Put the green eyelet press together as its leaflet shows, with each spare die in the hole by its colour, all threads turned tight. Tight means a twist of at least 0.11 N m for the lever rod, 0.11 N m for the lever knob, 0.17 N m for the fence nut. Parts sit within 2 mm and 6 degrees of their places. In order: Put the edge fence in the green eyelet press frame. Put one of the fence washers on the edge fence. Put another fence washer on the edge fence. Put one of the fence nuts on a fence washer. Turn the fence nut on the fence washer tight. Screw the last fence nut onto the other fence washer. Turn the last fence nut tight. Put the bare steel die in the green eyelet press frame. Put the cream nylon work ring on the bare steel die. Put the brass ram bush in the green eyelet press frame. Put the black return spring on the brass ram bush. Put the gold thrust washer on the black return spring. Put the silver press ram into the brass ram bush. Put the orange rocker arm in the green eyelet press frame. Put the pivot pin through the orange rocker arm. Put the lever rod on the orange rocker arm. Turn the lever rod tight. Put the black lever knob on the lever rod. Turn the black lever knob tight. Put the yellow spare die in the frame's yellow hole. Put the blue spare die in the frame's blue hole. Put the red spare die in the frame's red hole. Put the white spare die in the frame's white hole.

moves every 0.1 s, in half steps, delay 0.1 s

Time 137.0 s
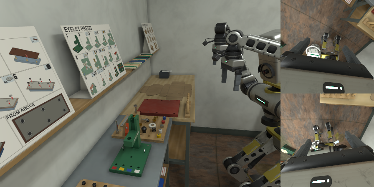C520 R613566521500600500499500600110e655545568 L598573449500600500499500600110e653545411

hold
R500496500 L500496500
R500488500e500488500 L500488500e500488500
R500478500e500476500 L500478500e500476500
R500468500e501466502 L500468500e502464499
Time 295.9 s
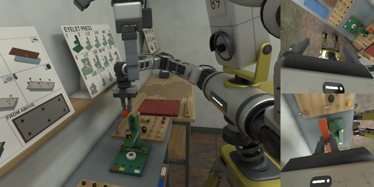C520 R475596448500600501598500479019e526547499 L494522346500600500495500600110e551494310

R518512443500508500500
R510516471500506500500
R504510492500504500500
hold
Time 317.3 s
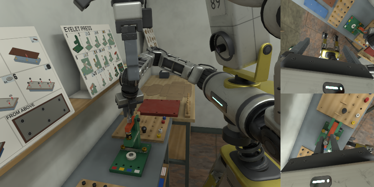C520 R477594433483592535588499547021e513537482 L494522346500600500495500600110e551494310

R499502496481394477500
R501504494488394473500e522522533
R502502496493394472500
R503502497497394471500
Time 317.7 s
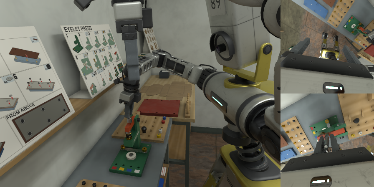C520 R477594433483598507531499595021e520542493 L494522346500600500495500600110e551494310

R503502500503394472500
R502502499503392482500
R502500499502392493500e493506495
R503500500500394500500
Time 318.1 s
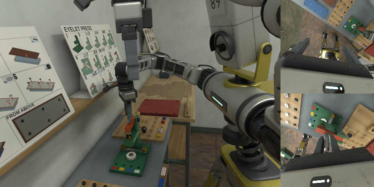C520 R478594432500600500455500589021e518545492 L494522346500600500495500600110e551494310

R500500500501394502500
R498502501501394502500e497502497
R500500500500394500500
R502500499500394500500
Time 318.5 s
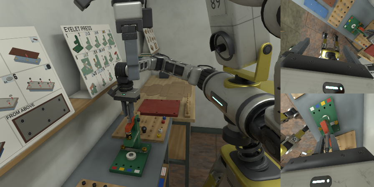C520 R478595432500600500405500531021e518546492 L494522346500600500495500600110e551494310

R500500500500394500500
R500500500500394500500e500506503
R500500500500394500500
R500500500500394500500
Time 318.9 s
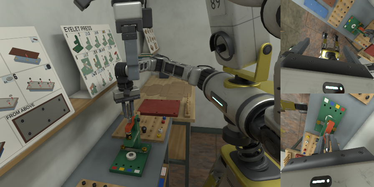C520 R478594432500600500411500455021e518548492 L494522346500600500495500600110e551494310

R500500500500394500500e499504498
R500500500500394500500
R500500500500392500500
R500500500500392500500
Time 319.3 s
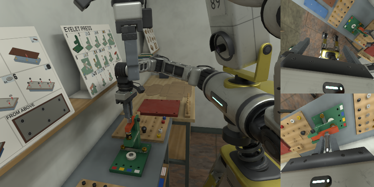C520 R478594432500600500468500405021e517549492 L494522346500600500495500600110e551494310

R500500500500394500500e500500500
R500500500500394500500
R500500500498402501500
R500500500500438500500
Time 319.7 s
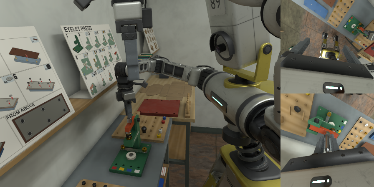C520 R478594432500600500545500411021e517550492 L494522346500600500495500600110e551494310

R498500501500476500500
hold
hold
R500500500500508500479
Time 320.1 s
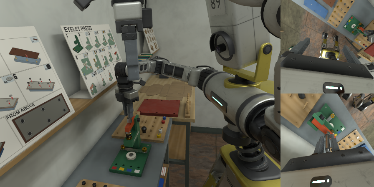C520 R478594432500600500568500427021e517551492 L494522346500600500495500600110e551494310

R500500500500520500500
R500500500500556500500
R500500500500596500500e503488500
R500500500500616500500
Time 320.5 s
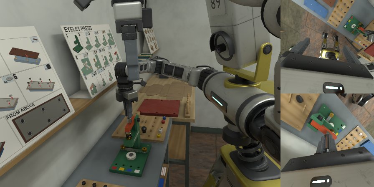C520 R478594432500600500552500415012e517551492 L494522346500600500495500600110e551494310

R500500500500618500500
R502500499500618500500
R502500499499618498500e503490500
R502500499497618500500
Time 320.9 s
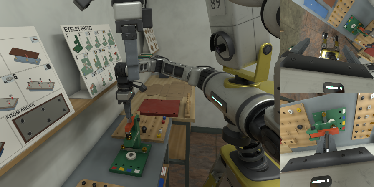C520 R478594432500600501470501405012e517550492 L494522346500600500495500600110e551494310

R500500500498620501500
R500500500498620501500
R499500498499618498500e503488500
R499500498497618500500
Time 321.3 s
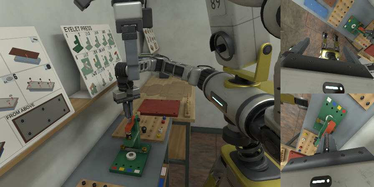C520 R478594432499600501407500462012e518548492 L494522346500600500495500600110e551494310

R502500499498620501500
R502500499498620501500
R500500500497618500500e504492502
R500500500497618500500
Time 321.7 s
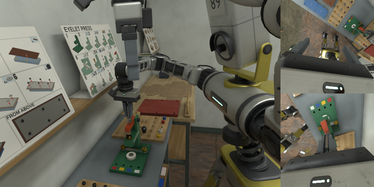C520 R478594432500600501412499547012e518546492 L494522346500600500495500600110e551494310

R500500500498620501500
R500502500498620501500e506486501
R500500500498618501500
R500500500500618500500
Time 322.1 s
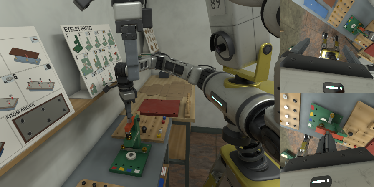C520 R478595432500600500480500598012e519544492 L494522346500600500495500600110e551494310

R498500501500620500500
R498500501500620500500e503490500
R500500500500618500500
R500500500500618500500
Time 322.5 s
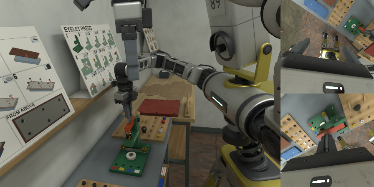C520 R478595432501600500562500578012e519542491 L494522346500600500495500600110e551494310

R500500500500620500500e504488499
R501500502500620500500
R503500500501610502500
R503500500500570500500
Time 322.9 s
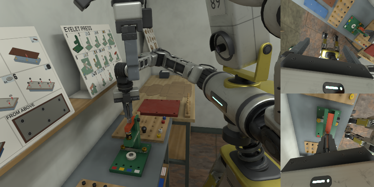C520 R478595432500600500600500502012e520540491 L494522346500600500495500600110e551494310

R500500500
hold
R500500500500500500500
hold
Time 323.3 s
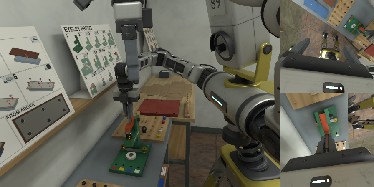C520 R478595432500600500596500472012e520539491 L494522346500600500495500600110e551494310

R500500500500500500510
R500500500500494500508
R500500500500482500500e500494497
R500500500500444500500
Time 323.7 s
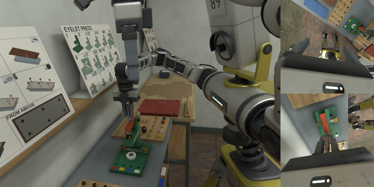C520 R478595432500600500597500475020e520539491 L494522346500600500495500600110e551494310

R500500500500404500500
R500500500500384500500
R500500500500380500500e498508501
R500500500500380500500
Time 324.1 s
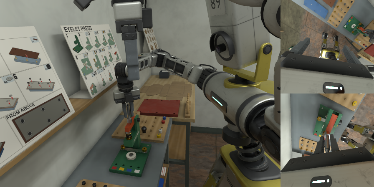C520 R478595432500600500590500543020e519541492 L494522346500600500495500600110e551494310

R500500500500380500500
R500500500500380500500e498506501
R500500500500380500500
R500500500500380500500
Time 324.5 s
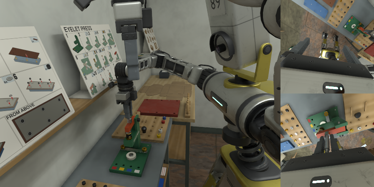C520 R478595432500600500524500597020e519543492 L494522346500600500495500600110e551494310

R500500500500380500500
R500500500500380500500e497508500
R500500500500380500500
R500500500500380500500
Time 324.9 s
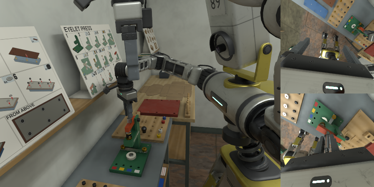C520 R478595432500600500440500580020e518545492 L494522346500600500495500600110e551494310

R500500500500382500500e500508503
R500500500500382500500
R500500500500380500500
R500502500500380500500e498508501
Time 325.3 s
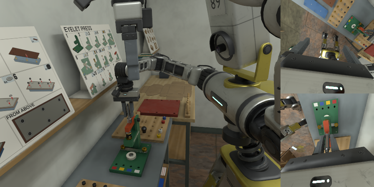C520 R478595432500600500400500505020e518547492 L494522346500600500495500600110e551494310

R500500500498380501500
R500500500500380500500e499502498
R500500500500380500500
R499500498498380501500
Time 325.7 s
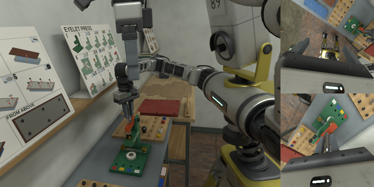C520 R478595432500600500433500426020e518549492 L494522346500600500495500600110e551494310

R500500500498380501500e500508503
R501500502500380500500
R500500500501380502500
R500502500500380500500e499504498
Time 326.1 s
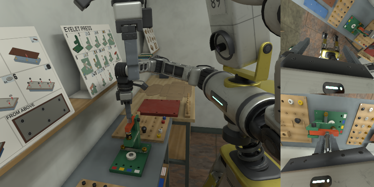C520 R478595432500600500514500401020e517550492 L494522346500600500495500600110e551494310

R500500500500388500500
R500498500500430500500
R500500500500474500500
hold
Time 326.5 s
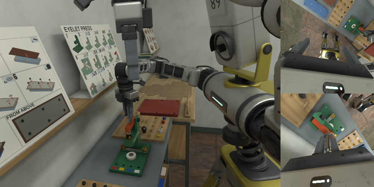C520 R478595432500600500571500429020e517551492 L494522346500600500495500600110e551494310

hold
R500500500500506500481
R500500500500520500500
R500500500500558500500
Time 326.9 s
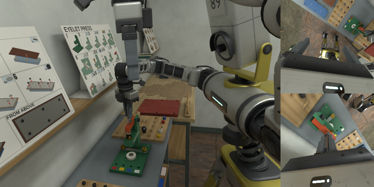C520 R478595432500600500569500427012e517551492 L494522346500600500495500600110e551494310

R500500500500596500500e503490500
R500500500500616500500
R500500500500620500500
R500500500500620500500
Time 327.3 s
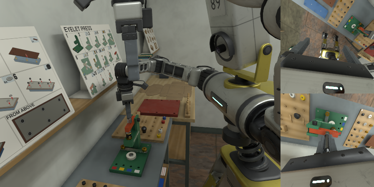C520 R478595432500600500506500400012e517550492 L494522346500600500495500600110e551495310

R500500500500620500500e502488499
R500500500498620501500
R500500500498620501500
R500500500500620500500
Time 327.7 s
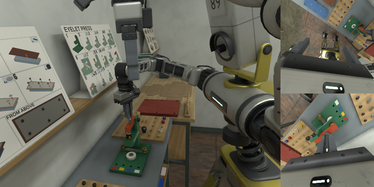C520 R478595432500600500427500432012e518548492 L494522346500600500495500600110e551494310

R500500500499620498500e503490500
R500500500498618501500
R502500499498620501500
R502500499499620498500e503490500
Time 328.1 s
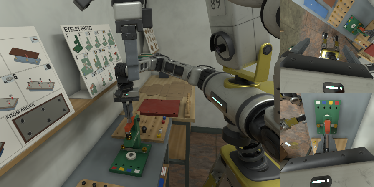C520 R478595433500600501401499513012e518547492 L494522346500600500495500600110e551494310

R499500498499620498500
R499500498498620501500
R500500500498620501500e504490502
R500500500498620501500
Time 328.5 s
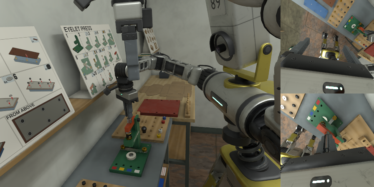C520 R478595432500600501447499585012e518545492 L494522346500600500495500600110e551494310

R500500500500620500500
R500500500500620500500e503492500
R500500500498620501500
R500500500498620501500e506488501
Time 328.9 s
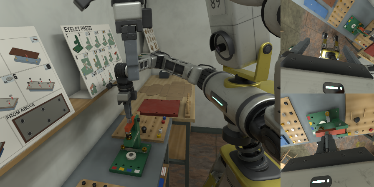C520 R478595432500600501522499598012e519543492 L494522346500600500495500600110e551494310

R500500500500620500500
R500500500500620500500
R500500500500620500500e504486499
R500500500500620500500
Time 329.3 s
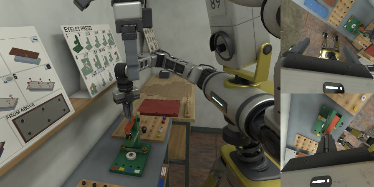C520 R478595432500600500589500545012e519541491 L494522346500600500495500600110e551494310

R500500500500612500500
R500500500500570500500
R500500500500526500500
hold
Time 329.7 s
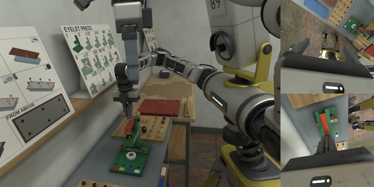C520 R478595432500600500596500472012e520539491 L494522346500600500495500600110e551494310

hold
R500500500500494500517
R500500500500480500500
R500502500500442500500
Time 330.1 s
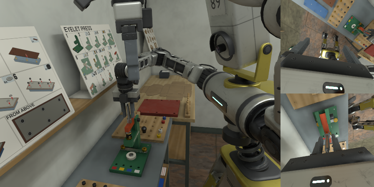C520 R478595432500600500597500475029e520539491 L494522346500600500495500600110e551494310

R500502500500404500500e500506503
R500502500500384500500
R500502500500380500500
R501504502499380498500e498514504
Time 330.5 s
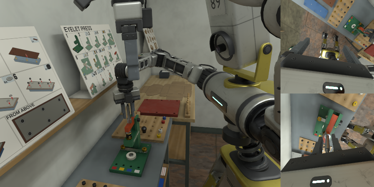C520 R478595432500600500590500543029e519541491 L494522346500600500495500600110e551494310

R501504502500380500500
R500504500500380500500e498508501
R502504499500380500500
R499502498500382500500
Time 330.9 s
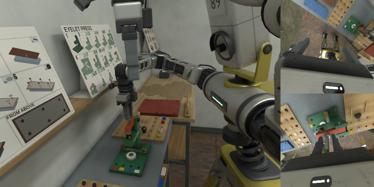C520 R478596432500600500524500597029e519543492 L494522346500600500495500600110e551494310

R500502500500382500500e497508500
R500502500500380500500
R500504500500380500500
R500504500500380500500e498510501
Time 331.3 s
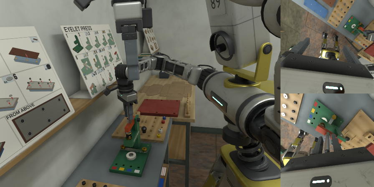C520 R478597432500600500440500580029e518546492 L494522346500600500495500600110e551494310

R500502500500380500500
R500502500500380500500
R500504500500380500500e500508503
R500504500500380500500
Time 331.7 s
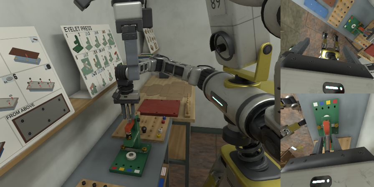C520 R478597432500600500400500505029e518548492 L494522346500600500495500600110e551494310

R500504500500380500500
R500502500500380500500e499502498
R500502500500380500500
R500502500498380501500
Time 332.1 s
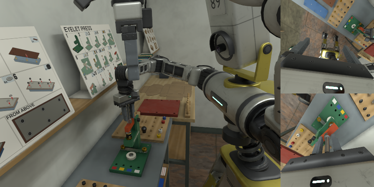C520 R478598432500600500433500426029e518549492 L494522346500600500495500600110e551494310

R500504500498380501500
R500504500500380500500e499502498
R500504500500380500500
R500502500500382500500
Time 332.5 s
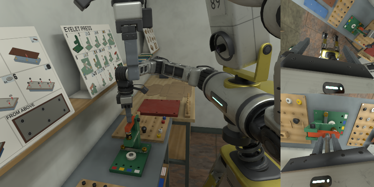C520 R478599432500600500515500401029e517551492 L494522346500600500495500600110e551494310

R500502500500390500500
R500502500500428500500
hold
hold
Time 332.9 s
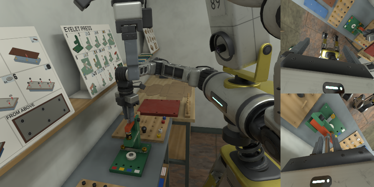C520 R478599432500600500571500430029e517553492 L494522346500600500495500600110e551494310

hold
R500500500500506500471
R500500500500518500500
R500500500500556500500e503488500
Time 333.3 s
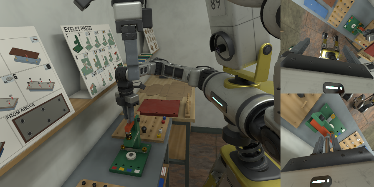C520 R478599432500600500569500428021e517553492 L494522346500600500495500600110e551494310

R500500500500594500500
R500500500500614500500
R500500500500618500500
R500500500500616500500e501494502
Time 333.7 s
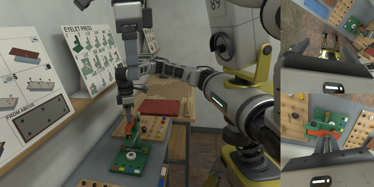C520 R478599432500600500519500402021e517552492 L494522346500600500495500600110e551495311

R500500500500616500500
R500500500500618500500
R500500500500618500500e502490499
R500500500500616500500
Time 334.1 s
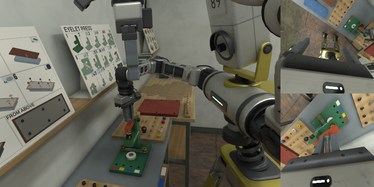C520 R478599432500600500429500429021e517551493 L494522346500600500495500600110e551494310

R500500500500616500500
R500500500500618500500
R500500500500618500500e502490499
R500500500499618498500
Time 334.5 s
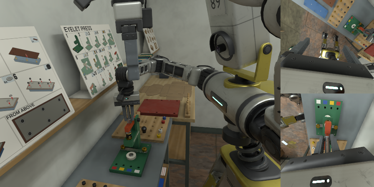C520 R478599432499600500400499507021e518549492 L494522346500600500495500600110e551494310

R500500500499616498500
R502500499499616498500e503490500
R503500500500618500500
R502500499500618500500
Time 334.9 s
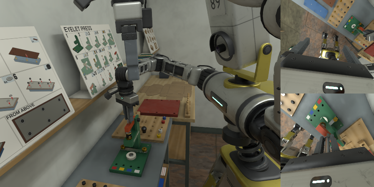C520 R478599432500600500441500580021e518547492 L494522346500600500495500600110e551494310

R500500500500616500500
R500500500499616498500e503490500
R500500500497618500500
R500500500498618501500
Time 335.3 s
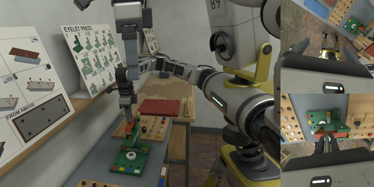C520 R478599432500600501522499597021e518546492 L494522346500600500495500600110e551494310

R500500500500616500500e503490500
R500500500500616500500
R500500500500610500500
R502500499500572500500
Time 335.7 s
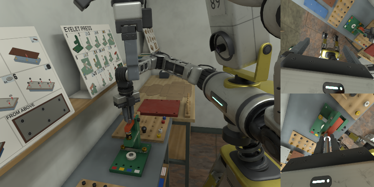C520 R478599432500600500588500548022e519544492 L494522346500600500495500600110e551494310

hold
hold
R501500502500500500500
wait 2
R501500502500516500500
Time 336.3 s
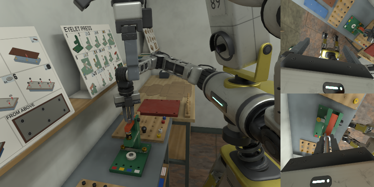C520 R478599432500600500596500528021e519544492 L494522346500600500495500600110e551494310

R501500502500532500500e502492499
R500500500500536500500
R500500500500530500500
R502500499499520498500
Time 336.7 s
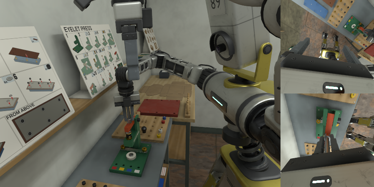C520 R478599432499600500600501508020e519543492 L494522346500600500495500600110e551494310

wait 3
R503500500
hold
hold
R503500500502502499520
hold
